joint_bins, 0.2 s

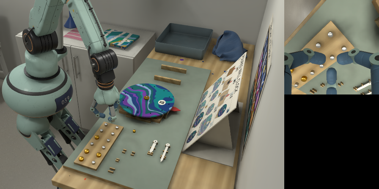R joints 25 20 113 6 39 -47, 390 -187 90, 1 0 -100, 95 30 1, 22, tips 0 -19 133, 16 9 133, -16 9 132. Torso joints 265. Base. Camera 820 -978 836, -28 77 -58, 93 36 2

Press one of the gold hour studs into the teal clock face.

139 130 127 130 128 70 40 128 128 128 128 128 128 128 128 128 128 128 128 128
